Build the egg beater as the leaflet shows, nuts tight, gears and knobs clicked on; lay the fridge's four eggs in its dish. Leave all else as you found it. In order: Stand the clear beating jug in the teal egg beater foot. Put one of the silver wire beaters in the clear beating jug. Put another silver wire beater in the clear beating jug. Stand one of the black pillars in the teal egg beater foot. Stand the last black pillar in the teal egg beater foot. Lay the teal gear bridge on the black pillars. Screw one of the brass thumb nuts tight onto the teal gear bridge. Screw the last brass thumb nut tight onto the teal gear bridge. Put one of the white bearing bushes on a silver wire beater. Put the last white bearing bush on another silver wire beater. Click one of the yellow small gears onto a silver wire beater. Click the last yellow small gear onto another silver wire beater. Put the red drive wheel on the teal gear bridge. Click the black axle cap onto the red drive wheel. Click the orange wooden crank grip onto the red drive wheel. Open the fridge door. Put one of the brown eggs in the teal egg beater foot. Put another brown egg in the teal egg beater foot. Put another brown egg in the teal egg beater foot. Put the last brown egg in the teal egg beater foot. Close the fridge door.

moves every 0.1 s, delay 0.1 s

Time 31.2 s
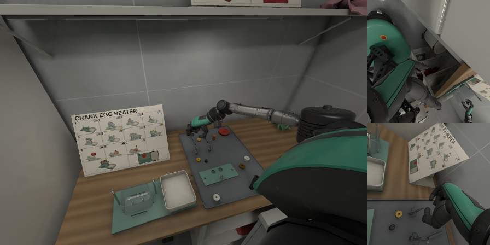C536 R516626394493600502404493528011t517529607i517566608m506544574r490540566l479539559e584555321 L414666254554481582494402482096t515512623i521394624m504394625r487393622l472396602e444602168 E466536

R500503500
R501510498
R502518497
R502523498
R500521500t500505500i500496500
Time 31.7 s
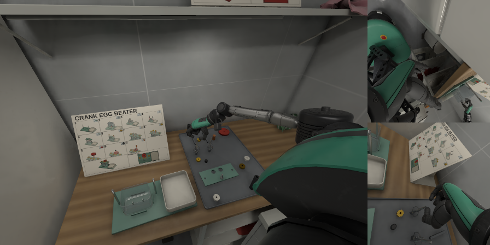C536 R516630394494600502404493528011t517529607i517566608m506544574r490540566l479539559e584556321 L414666254554481582494402482096t515512623i521394624m504394625r487393622l472396602e444602168 E466536

R500512500i500495500
R500504500
R500501500i501495500
R500502500i501495500
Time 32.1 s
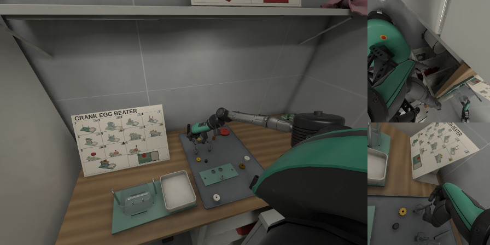C536 R516636393493600502404493528004t517533607i518562608m506544574r490540566l479539559e582559321 L414666254554481582494402482096t515512623i521394624m504394625r487393622l472396602e444602168 E466536

R500502500t500501500i501495500
Rt500503500i500495500
Rt500503500i500495500
Rt500503500i500495500
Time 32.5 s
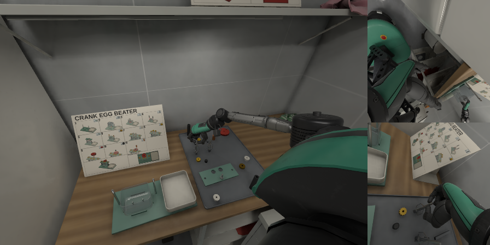C536 R516637394493600502404493528001t517534607i519557608m506544574r490540566l479539559e582559322 L414666254554481582494402482096t515512623i521394624m504394625r487393622l472396602e444602168 E466536

Rt500500499i500499499
Rt501504496i501495496m500500498r500500498l500501499
R499496498t501509494i502492494m500500497r500500497l501500497
R496486496t501511494i502490494m500500497r500500497l501501497e506489500
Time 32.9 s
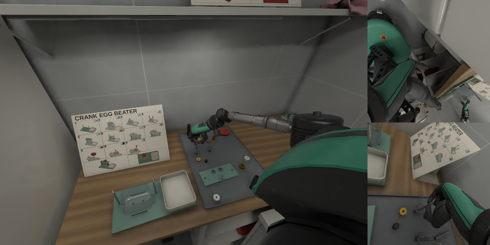C536 R516637394494600502404493528000t517536606i519553608m506544574r490540566l479539559e582559322 L414666254554481582494402482096t515512623i521394624m504394625r487393622l472396602e444602168 E466536

R489479489t501511495i502490494m500500497r500500497
R475479477m500500497r500500497l501501498
R465484466t502510495m500500497r500500497l500500498
R461485462t502508496i502492495m500500497r500500497l500500498
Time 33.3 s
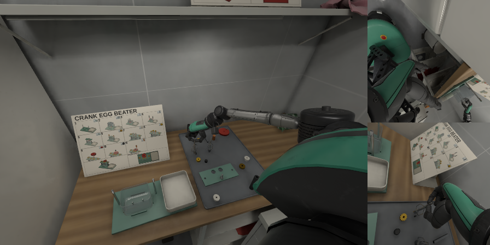C536 R511630389494600502404493528000t517537606i519553608m506544570r490540562l479540556e585554321 L414666253554481582494402482096t515512623i521394624m504394625r487393622l472396602e444602168 E466536

R461486462t502509495i502491494m500500497r500500497l500500498
R460486462t501510495i501490494m500500497l500501498
R460486462t501511494i500489493m500500497r500501498l500501498
R461486462
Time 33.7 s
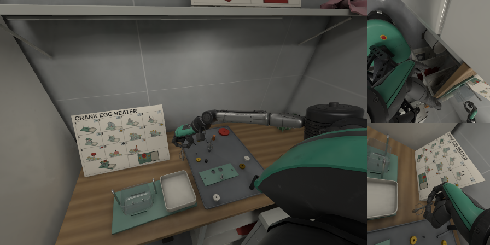C536 R495625373494600502404493528000t518537606i520553608m506544566r490540559l479540553e587552321 L414666254554481582494402482096t515512623i521394624m504394625r487393622l472396602e444602168 E466536

R461486462m500501498r500501498l500501499e490499507
R461486462
R460486462
R461487462t502511494r499502499
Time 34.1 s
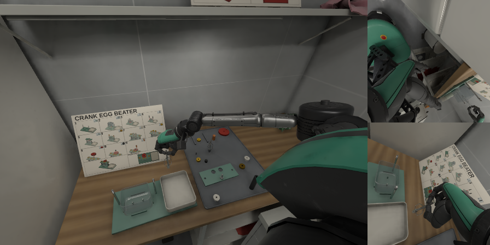C536 R481620359494600502404493528000t517537606i520553608m506544563r490541557l478541551e583552323 L414666254554481582494402482096t515512623i521394624m504394625r487393622l472396602e444602168 E466536

R461486462500500501500
R461485462
R461486462
R461486462e465510510
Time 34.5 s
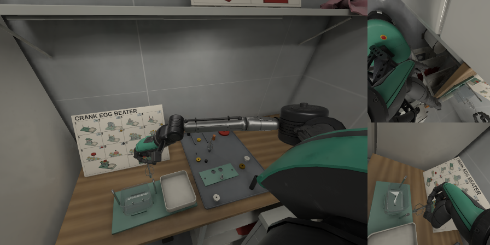C536 R465614343493600502404493528000t518537606i520553608m506545563r490543556l478542551e573556327 L414666254554481582494402482096t515512623i521394624m504394625r487393622l472396602e444602168 E466536

R464492466e465510508
R472508472e470512504
R481525481
R492536491
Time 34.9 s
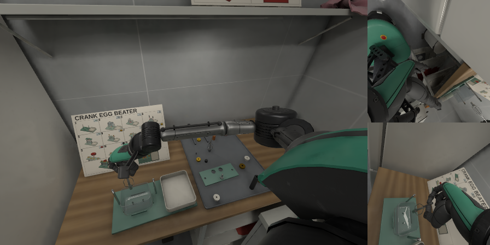C536 R448611327493600502404493528000t518537606i520553608m506545563r490543556l478542551e560561330 L415666254554481582494402482096t515512623i521394624m504394625r487393622l472396602e445602168 E466536

R499537498
R501529500
R501519500
R500509500
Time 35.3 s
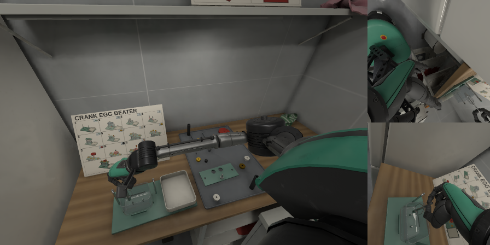C536 R446625324493600502404493528000t518537606i520553608m506545563r490543556l478542551e556567328 L414666254554481582494402482096t515512623i521394624m504394625r487393622l472396602e444602168 E466536

hold
hold
hold
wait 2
R503501500
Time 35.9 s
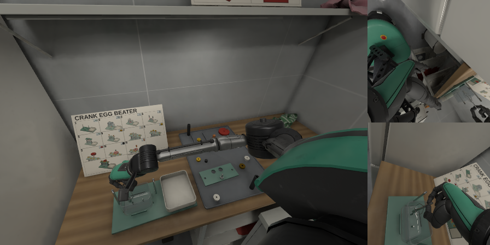C536 R446627324493600502404493528000t518537606i520553608m506545563r490543556l478542551e556568327 L414666254554481582494402482096t515512623i521394624m504394625r487393622l472396602e444602168 E466536

R505502499
R506502499
R504501500
R502503501
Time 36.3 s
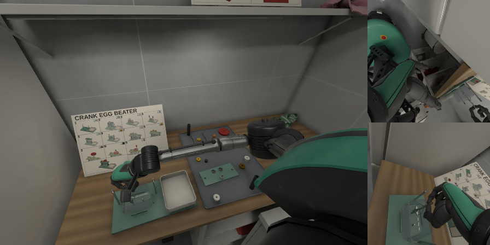C536 R447628324493600502404493528000t518537606i520553608m506545563r490543556l478542551e558568327 L414666254554481582494402482096t515512623i521394624m504394625r487393622l472396602e444602168 E466536

R499505502
R499505501
R499504500
R500502500
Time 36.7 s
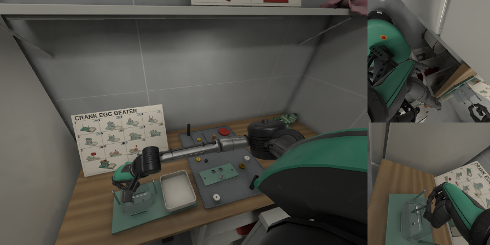C536 R448629325493600502404493528000t518537606i520553608m506545563r490543556l478542551e558569327 L414666254554481582494402482096t515512623i521394624m504394625r487393622l472396602e444602168 E466536

hold
hold
hold
R502505498503500501500
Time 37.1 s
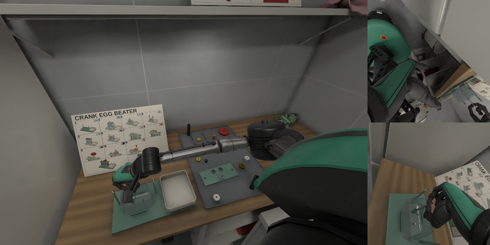C536 R448630325493600502404493528000t518537606i520553608m506545563r490543556l478542551e558569327 L414666254554481582494402482096t515512623i521394624m504394625r487393622l472396602e444602168 E466536

R503509496505500502500t502508496i501492495
R502508496t501503499i500497499
R501504498t500499500i499501500
Ri498502500
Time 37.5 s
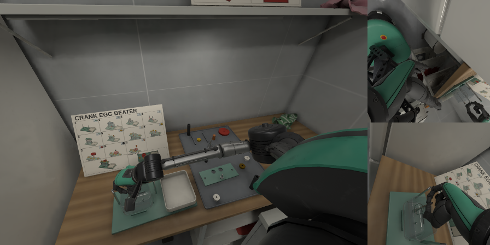C536 R448633324491599506404490527000t518536606i521553608m506545563r490543556l478542551e559571326 L414666254554481582494402482096t515512623i521394624m504394625r487393622l472396602e444602168 E466536

Rt500498500i500502500
Rt500497500i500502500
Rt500494501i500507500m500500502r500499501l500499501
Rt499495500i498508500m500499506r500499502l500500503
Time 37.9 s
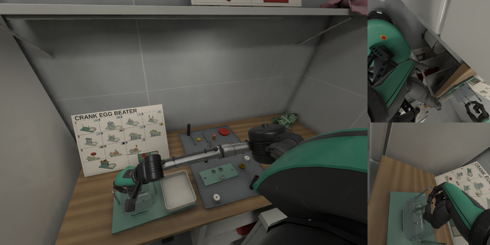C536 R448633324491599506404490527002t518533606i520556608m506545563r490543556l478542551e559571325 L414666254554481582494402482096t515512623i521394624m504394625r487393622l472396602e444602168 E466536

Rt500498500r500498506l500499503
Rm500500506r500499504l501497504
R499491500m500500506l501498505
R500478500i500501500r500498503l500500503e502489505
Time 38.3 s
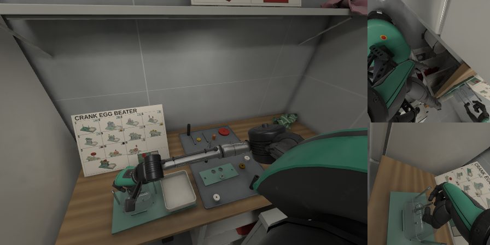C536 R448633324491599506404490527008t518530606i518563608m506544570r490541561l478539555e559571325 L414666254554481582494402482096t515512623i521394624m504394625r487393622l472396602e444602168 E466536

R503470503t499498500i499503500r500498503l500501503e506485506
R508470507500501500500r500499503l501500502e510484505
R520479517500502500500t500498500l501500501e521483502
R533491528499503500500r500501501l501500501e532481498
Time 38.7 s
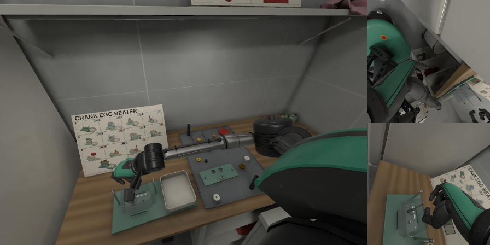C536 R450622326491599507405489528011t517529606i517566608m506544574r490539564l479539559e561566327 L414666254554481582494402482096t515512623i521394624m504394625r487393622l472396602e444602168 E466536

R542501535499504500500r500501501e538482493
R544503537499504500500i500500499r500501501e537481491
R544503537499503500500
R544503537499503499500
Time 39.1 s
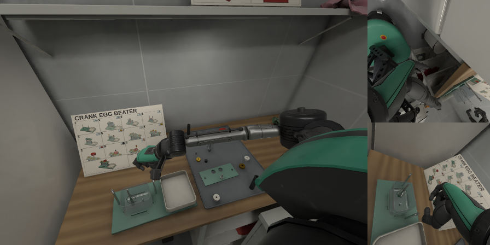C536 R467622340491599506406490533011t518528606i517566608m506544574r490540566l479539560e575558325 L414666254554481582494402482096t515512623i521394624m504394625r487393622l472396602e444602168 E466536

R543503537499504499500
R543503537499504499500
R544503537500504500500
R544503536500504500500
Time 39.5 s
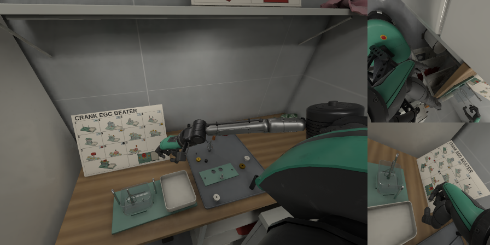C536 R485623356492600505408491538011t518528606i517566607m506544574r490540566l479539560e587551320 L414666254554481582494402482096t515512623i521394624m504394625r487393622l472396602e444602168 E466536

R544503536499504499500
R544503537499504499500
R543502537499503500500
R543503537499503500500
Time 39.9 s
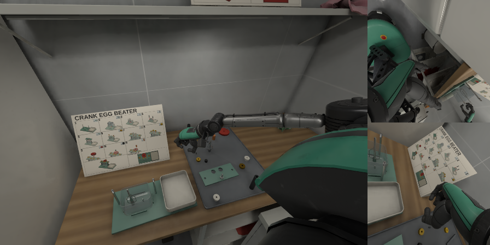C536 R504624371493600505410492544011t518528606i517566607m506544574r490540566l479539560e593547316 L414666254554481582494402482096t515512623i521394624m504394625r487393622l472396602e444602168 E466536

R543503537500504499500
R544503536500504499500
R543502535500503500500
R541503534499503500500
